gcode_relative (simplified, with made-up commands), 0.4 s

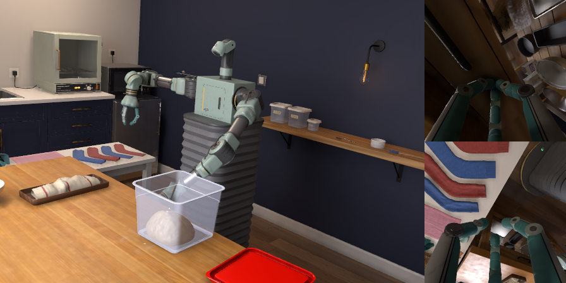R 341 -412 1037, 14 1 -99, 1 100 1, 28, tips 0 -22 147, 19 11 146, -19 11 146. L 715 187 784, 95 0 -32, -32 0 -95, 3, tips 0 10 147, 9 -4 146, -8 -4 146. Base. Camera 1685 1541 1579, -70 -67 -25, -71 70 9

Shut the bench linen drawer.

T1 G91 G1 X1.4 Y0.0 Z-0.5 A0.0 B0.1 C0.0 S39.4
T1 M100 (thumb) 0.0 -4.4 0.0
T1 M100 (index) 4.0 2.1 0.0
T1 M100 (middle) -3.8 1.9 0.0
T2 G91 G1 X-24.0 Y-0.6 Z-0.1 A0.0 B0.0 C0.0 S20.6
T2 M100 (thumb) 0.0 1.4 -0.4
T2 M100 (index) 1.2 -1.4 0.7
T2 M100 (middle) -2.7 -1.5 0.0
M100 (base) 0.5 0.0 0.0
